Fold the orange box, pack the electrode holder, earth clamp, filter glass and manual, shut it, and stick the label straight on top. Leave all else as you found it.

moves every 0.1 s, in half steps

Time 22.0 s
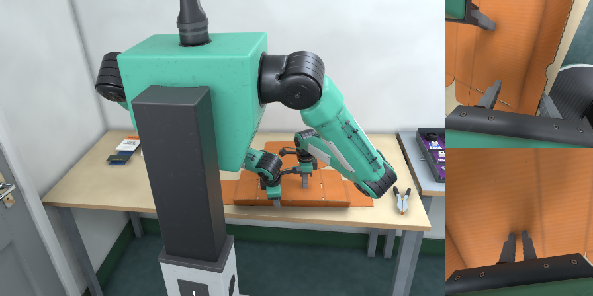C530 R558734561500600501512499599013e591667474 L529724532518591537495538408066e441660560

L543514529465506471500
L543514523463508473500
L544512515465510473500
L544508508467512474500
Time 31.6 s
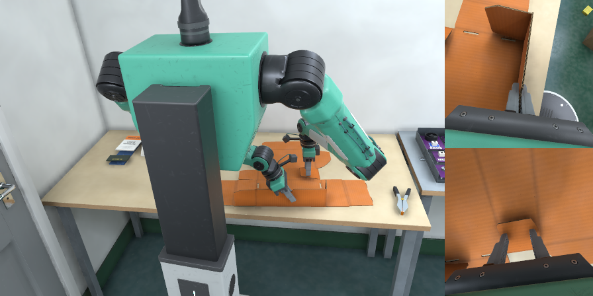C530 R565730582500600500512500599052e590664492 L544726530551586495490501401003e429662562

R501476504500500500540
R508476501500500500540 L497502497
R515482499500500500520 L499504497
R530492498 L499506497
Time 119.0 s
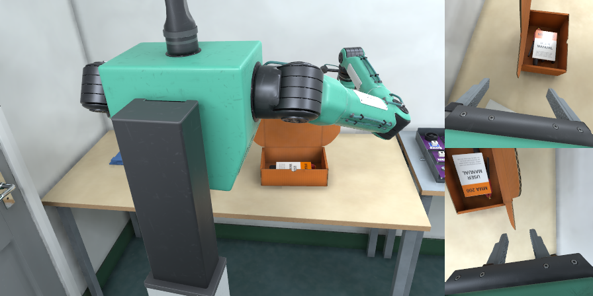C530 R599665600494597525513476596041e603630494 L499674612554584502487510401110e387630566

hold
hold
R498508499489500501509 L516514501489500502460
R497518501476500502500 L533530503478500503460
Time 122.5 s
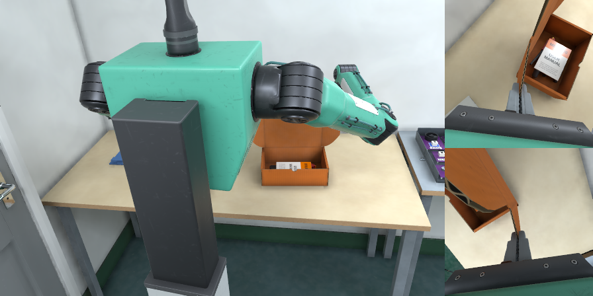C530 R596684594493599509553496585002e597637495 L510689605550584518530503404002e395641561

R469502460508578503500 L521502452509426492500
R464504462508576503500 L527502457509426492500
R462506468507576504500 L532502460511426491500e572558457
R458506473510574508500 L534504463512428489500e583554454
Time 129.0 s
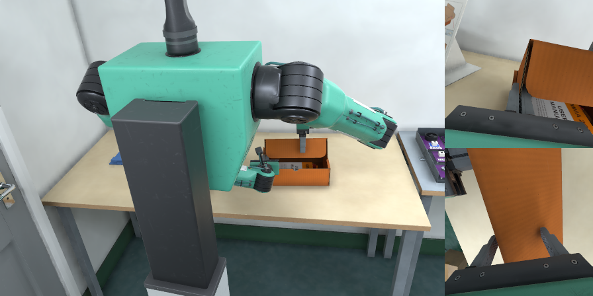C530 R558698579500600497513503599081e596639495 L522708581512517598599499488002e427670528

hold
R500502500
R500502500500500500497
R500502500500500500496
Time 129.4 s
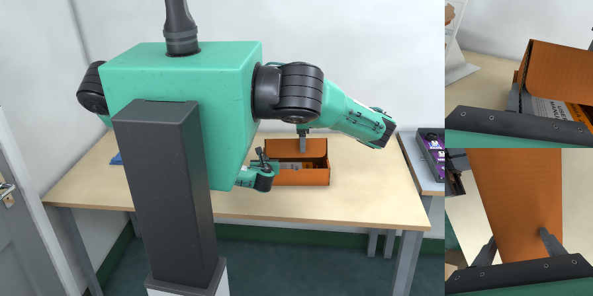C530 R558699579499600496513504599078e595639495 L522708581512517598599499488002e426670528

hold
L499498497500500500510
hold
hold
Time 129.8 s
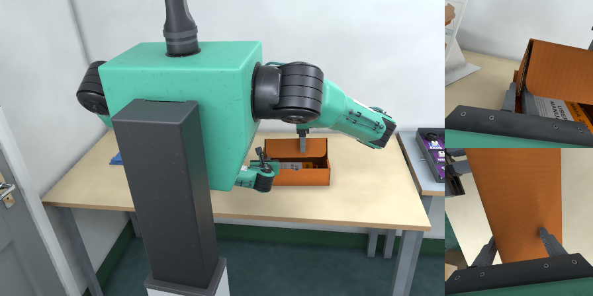C530 R558699579500600496513504599078e595639495 L522708581512517598599499488012e426670528

hold
R499502497500500500503
L496496482
L493492458
R500500500500502500497 L489488433e489510483
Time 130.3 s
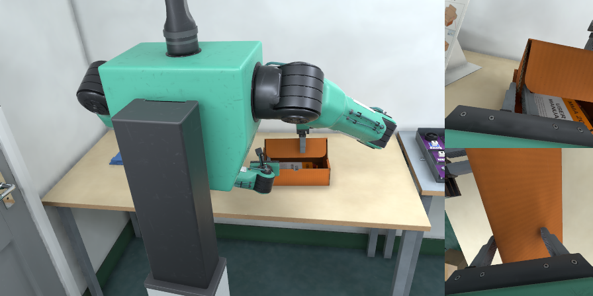C530 R558699579499600496513504599082e595639495 L522708577512517598599499488012e426671527

L486484423e487512483
L461484440
L425486472
L394488494e400498515
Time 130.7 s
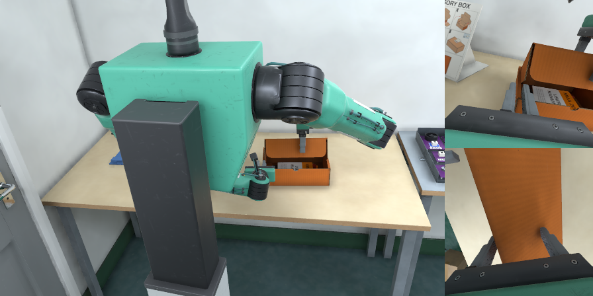C530 R558699579499600497513503599080e595639495 L514705565512517598599499488012e417673524

L383488496501502503500e390490518
R499502497504500499500 L391488486511508518500e394482519
R499506497509500499500 L401492473522518541500e404476522
R500514494513500498500 L409494458530524555500e411470525
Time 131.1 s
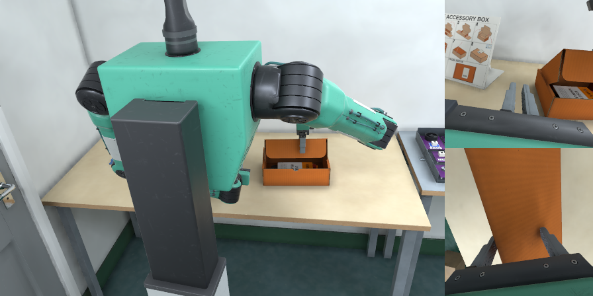C530 R558699579500600499513501599080e596639494 L492703563517512598597514482012e395670529

R499520491520500496500 L409496450531526559500e414466522
R499526489525500496500 L412496447531526559500e418464517
R499528489527500496500 L413498445531526559500e419462515
R499528491527500496500 L414498443531526559500e422458512
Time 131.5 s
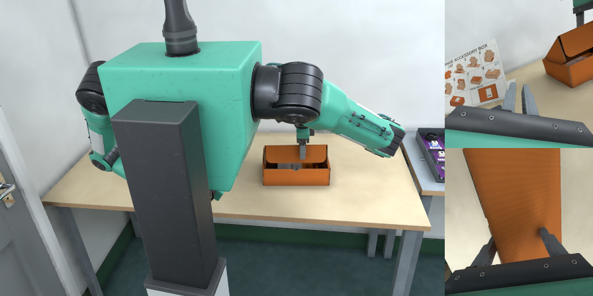C530 R557704577502599516513484598080e599642486 L473702552533501594577558472012e376662532

R499528491525500496500 L414500443531524559500e425454510
R500522494520500498500 L412500443531524559500e426452507
R499516496513500498500 L414502443529526558500e427450505
R501510498507500498500 L414502443529526558500e422448494
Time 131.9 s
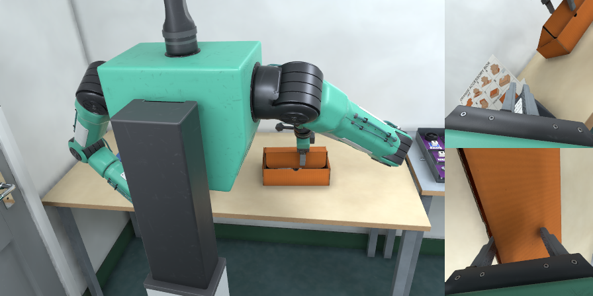C530 R557708576504595530512469594080e601645479 L455703540550500586539589477012e360652534

L416502444529526556500e415446477
L428502450526522547500e428452476
L445502462519516536500e446462479
R500502500 L469500479512510521500e467478485
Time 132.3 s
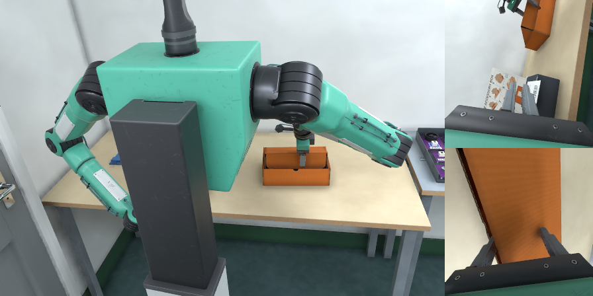C530 R557708576505595532512468594080e601645478 L439703530563505578503600491012e346643530

hold
hold
hold
hold
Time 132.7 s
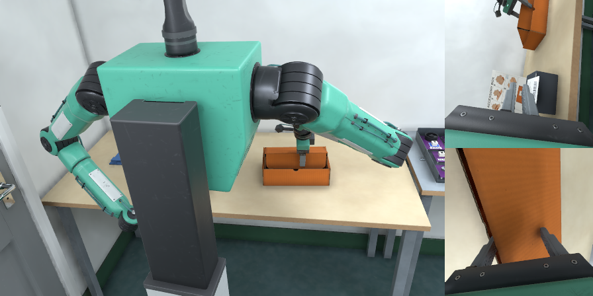C530 R557708576505595532512468594080e601645478 L438703529564506577499600493012e344641528

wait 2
L502500501
L502500501499500502500
hold
L501500498500500500500
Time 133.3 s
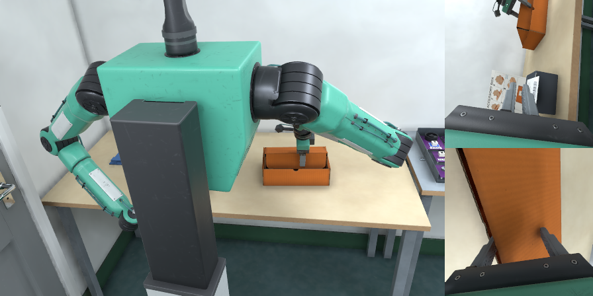C530 R557708576505595532512468594080e601645478 L438704529564506577499600493012e344641529

hold
R499502497500500500530 L499506502500500500524
R499504491 L501524515
R499506485 L506544527500502500500
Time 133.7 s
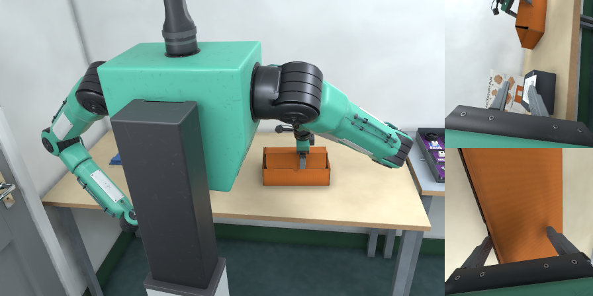C530 R557709575505595531512468594110e601645478 L438707532564506577499600493036e344642529

R499506483 L507558536
R498504482 L505556540500502500500
R498504487 L506538538e522508516
R499508489497500501500 L505516535
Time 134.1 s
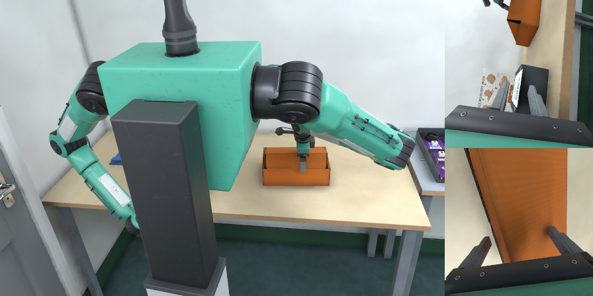C530 R557710573505595532513468594110e602646476 L440716539565506576499600493036e349646531

R499512489493500502500 L506504532
R498516489489500502500 L506498527
R498516489489500502500 L503498516
R499516491489500501500
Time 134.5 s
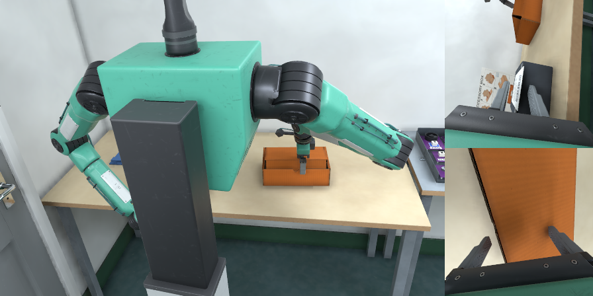C530 R557713572503596527513473595110e601646476 L441717545565506576499600493036e350644533

R499516491489500501500
R500516494
R500516494493500502500
R499514496
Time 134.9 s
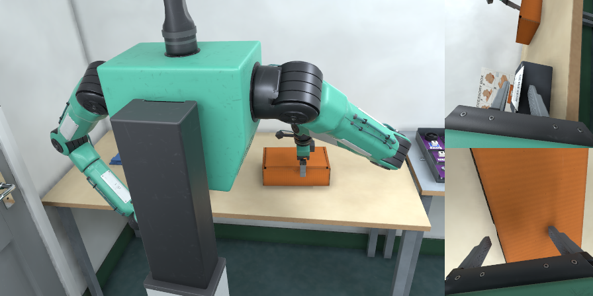C530 R556716571503597522513478597110e600647478 L441717545565506576499600493036e350644533

R499512496496500501500
R501510498
L501498498
hold
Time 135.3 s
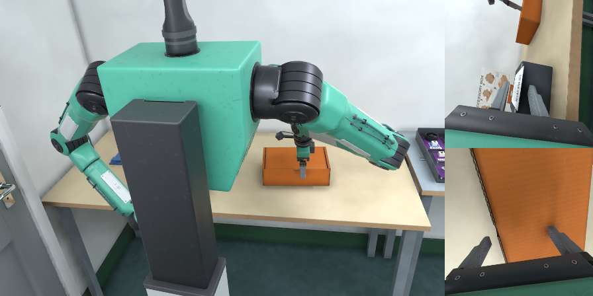C530 R556717571503598522513478597110e599647478 L441717545565506576499600493036e350644533

hold
L500498494500500500484
L497496490
L497498490
hold
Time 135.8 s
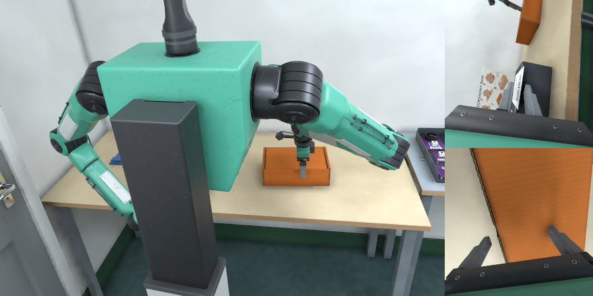C530 R556717571503598522513478597110e599647478 L440717544565506576499600493020e349644532

L501498498
hold
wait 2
R499474497 L501500498500500500480
R498448499498502499500
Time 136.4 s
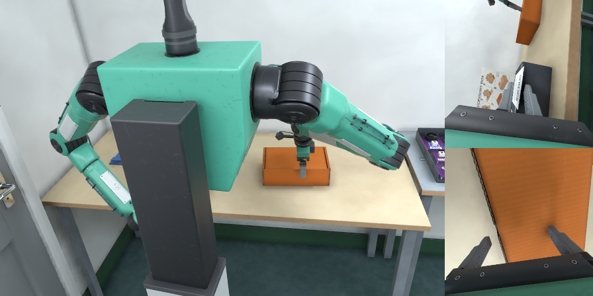C530 R556717571503598521513479597110e600647478 L440717544565506576499600493020e349644532

R499430508499516504500 L501498498
R495432515500534506500
R492444525501552511500
R490460530500562513500 L499498497
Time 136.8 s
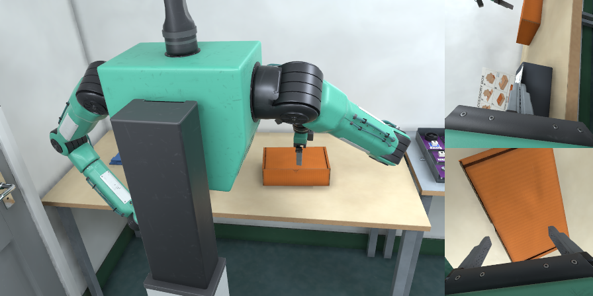C530 R556702574503598521535480591110e599645481 L440716544565506576499600493000e349644532

R492468531500568513500 L499482496
R491470533500570513500 L499464496
R489468532502570513500e470510532 L498446493500498500500e479472506
R490468530502570513500 L499436496502496501500e478470507
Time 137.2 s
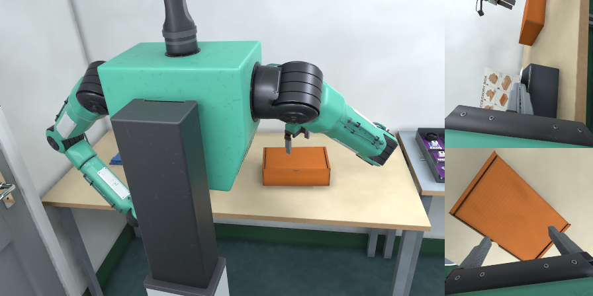C530 R554696581503598519577486563110e593648487 L440710543564506576499600492000e346641532

R492468531500570513500 L520424505502494501500e487476508
R491472533500570513500 L549422512500492500500e502488513
R491470533501570511500 L583446524e535516522
R492472531501566511500 L609480528e566540531
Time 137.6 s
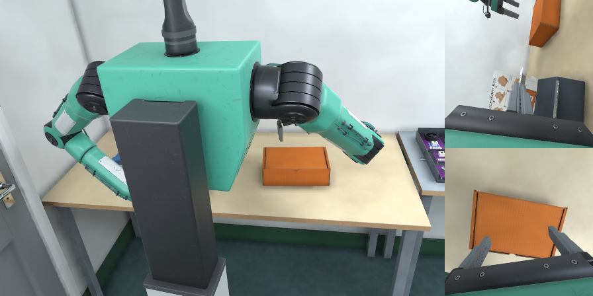C530 R552690588503598517598494517110e586650493 L449696546561507579499600492000e347639535

R494476525501554511500 L622498533503500499500e584552533
R496482518502538507500 L624500534e590548533
R498490506501520503500 L622498533e593542532
L621498530e594536528
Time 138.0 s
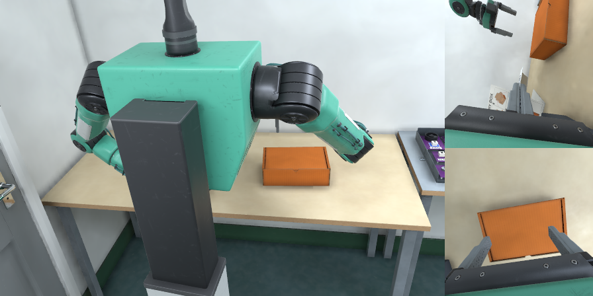C530 R551686593503599517599499488110e581651497 L472696552561506579500600493000e366649542

L623500531e597532525
L622500533e600528521
L621500535e602522518
L620498532e601518513
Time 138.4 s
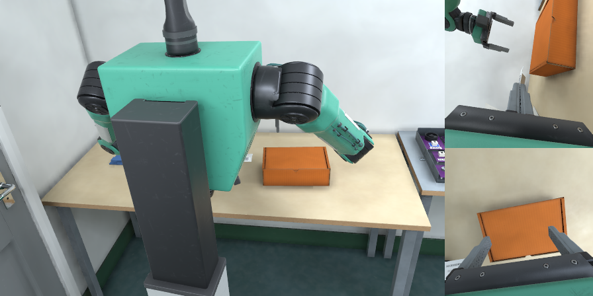C530 R551686593503599517599499487110e581651497 L498696560561506579500600493000e387656546

L620498532e604514512
L616500531499502502500e603510508
L616498531e602506503
L612498530e602502497
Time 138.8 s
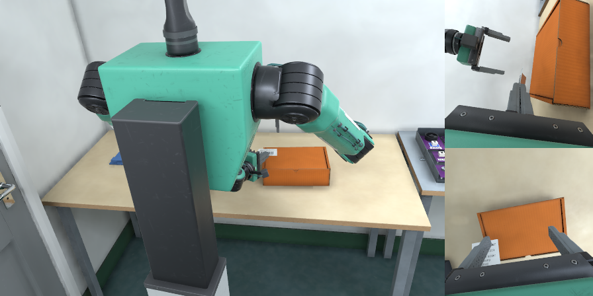C530 R551686593503599517599499487110e581651497 L523696567561506579499600493000e409658547

L611500529500500500500e604498493
L605498527e601494490
L585498523
L560498516
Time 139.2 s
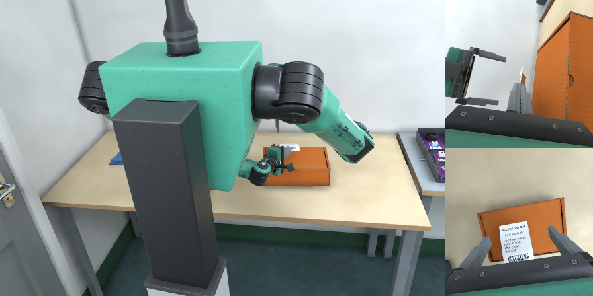C530 R551686593503599517599500487110e581651497 L548696573561506579500600493000e429658545

L529500508
hold
hold
hold
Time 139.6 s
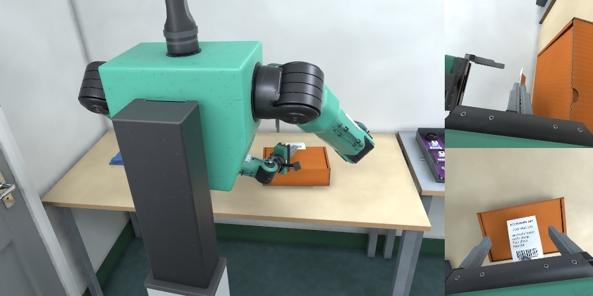C530 R551686592503599517599500487110e581651497 L552696575561506579499600493000e433657544

hold
hold
L496498499
L494498498
hold
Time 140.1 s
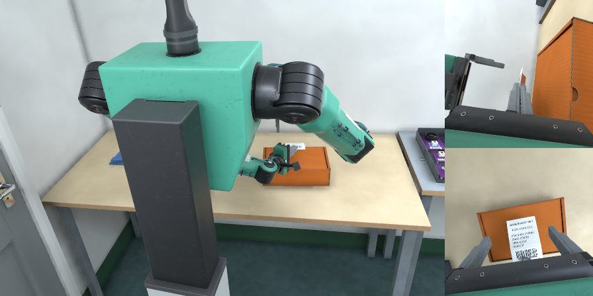C530 R551686592503599517599500487110e581651497 L552696574561506579499600493000e432657544

hold
hold
R500516500495502503460 L499510502
R502536501489502502460 L499524504500502500500
R503550503485500501460 L499530502
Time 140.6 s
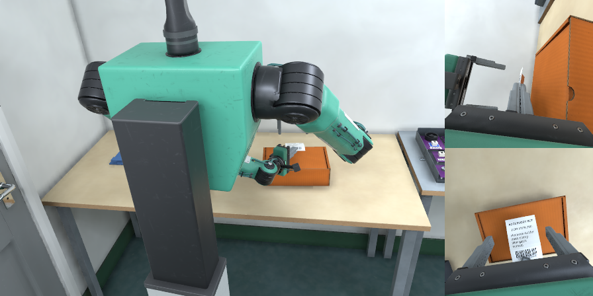C530 R551690593502599513599500486089e580651498 L552699575561506579499600493000e433658543

R503550503483500501460 L499530502500502500500
R504548501484500503477 L498528499496502501500
R503546499486500504500 L497528497491500501500
R503540499491500501500 L496528494482500502500e501500498
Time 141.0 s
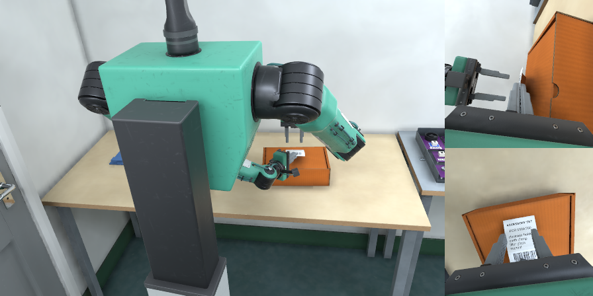C530 R553701594500600501599501487047e576651502 L552705575562509578499599490000e434659541

R500532500 L497528490475500504500e497498503
R498528499 L497516495482500502500
R498528499
R499526497 L498500499498500499500
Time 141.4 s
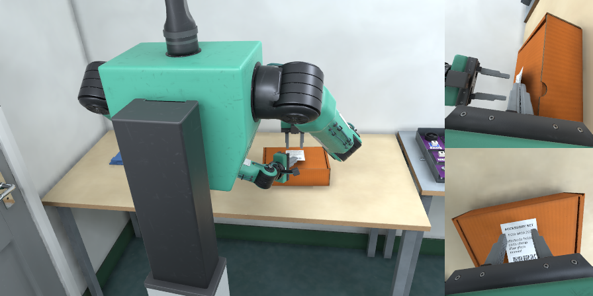C530 R553708594500600500599500487047e574652502 L552709574562519576497598478000e433659541

R499526497
R499526497
R498524499
R496514499
